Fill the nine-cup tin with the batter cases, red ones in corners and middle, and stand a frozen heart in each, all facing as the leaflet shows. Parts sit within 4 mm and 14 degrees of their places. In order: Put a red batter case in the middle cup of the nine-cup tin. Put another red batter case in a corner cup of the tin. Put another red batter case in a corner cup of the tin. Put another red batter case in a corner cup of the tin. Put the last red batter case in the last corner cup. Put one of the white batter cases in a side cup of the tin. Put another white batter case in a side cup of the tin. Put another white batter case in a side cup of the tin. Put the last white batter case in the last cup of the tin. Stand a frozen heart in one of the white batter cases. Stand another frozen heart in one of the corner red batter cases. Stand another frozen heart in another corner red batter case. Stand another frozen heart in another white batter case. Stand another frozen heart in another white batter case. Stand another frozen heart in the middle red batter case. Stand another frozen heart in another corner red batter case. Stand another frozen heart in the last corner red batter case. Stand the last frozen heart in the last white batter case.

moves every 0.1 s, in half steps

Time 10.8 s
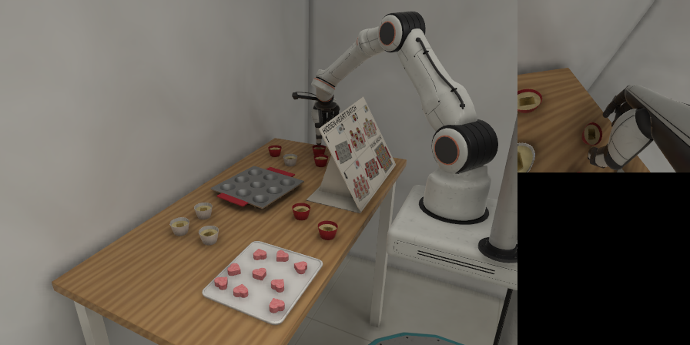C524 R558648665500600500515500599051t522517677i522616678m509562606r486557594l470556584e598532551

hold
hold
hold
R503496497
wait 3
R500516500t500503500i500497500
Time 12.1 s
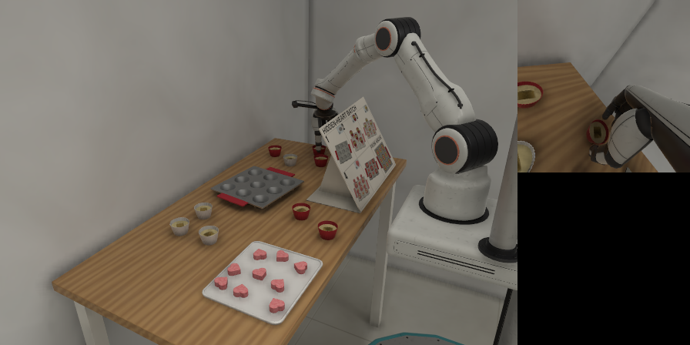C524 R558656666500600499515501599041t522523677i522609678m509562606r486557594l470556584e596536554

R500506497t500504500i500496500
R500502497t500504500i500496500
Rt500505500i500496500
R501498499t499505500i499496500
Rt500502500i500499500
Rt500504499i500495499m500500497r500500497l501500498
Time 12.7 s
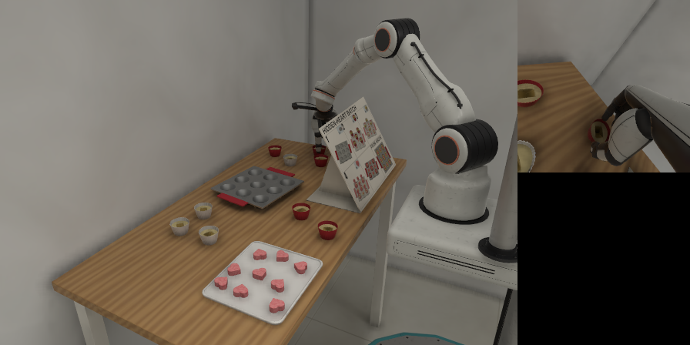C524 R558658666500600500515500599034t521528677i521604678m509562606r486557594l470556584e596537555

R501496499m500499495r500500496l501500496
R500482497t500506499i500494499r500500496
R497466492501504501500m500500495r500500496l501501496
R475452468501512501500m500500496r500500496l500501497
R453448442500522500500m500500496r500501496l500501497
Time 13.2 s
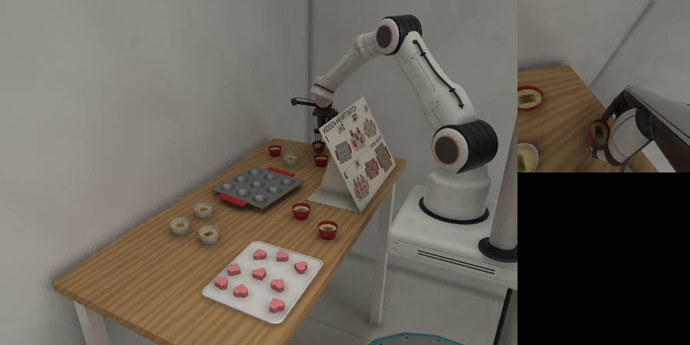C524 R556652664499600500519500598033t521529676i521603678m509561598r486557587l470557578e596534551

R432452420500532497500m500501497r500501497l500501498
R423464409499536499500
R420474404499536499500m500501498r499502498
R421480402499538499500
R420486401497538497500
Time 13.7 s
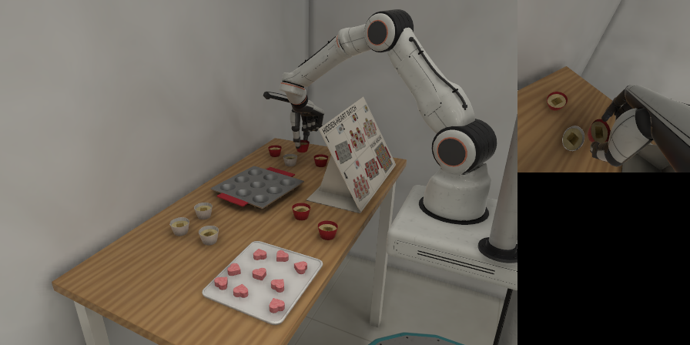C524 R535642641499600502550499587033t521528676i521603678m509562594r486559584l469558576e585530540

R421492400496536499500
R421494400496534499500
R424496400496534499500
R424500400497534500500
R422504395497534500500
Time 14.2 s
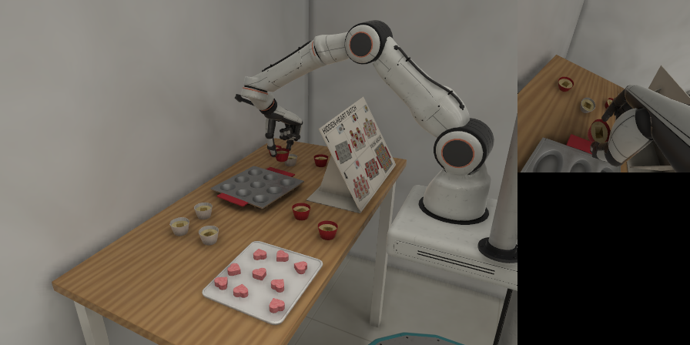C524 R514641614500600501576499565033t521529676i521603678m509562594r485559584l469558576e571537532

R425508395497532500500
R430510399497530500500
R441510410496526499500
R453512424497522500500
R470510447497514500500
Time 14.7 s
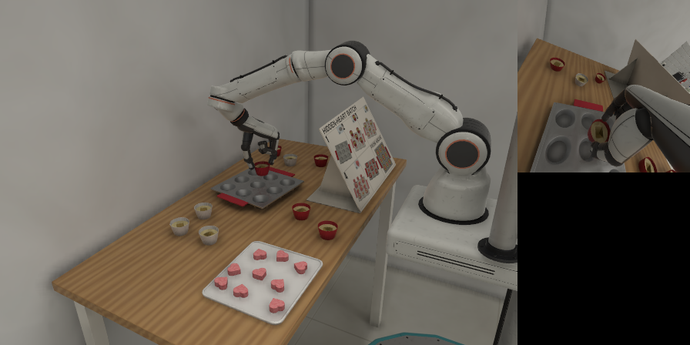C524 R496643589500600502591499542033t521528676i521603678m509562594r485559584l469558576e557548526

R482506467496508502500
R492502485
hold
R501498499
hold
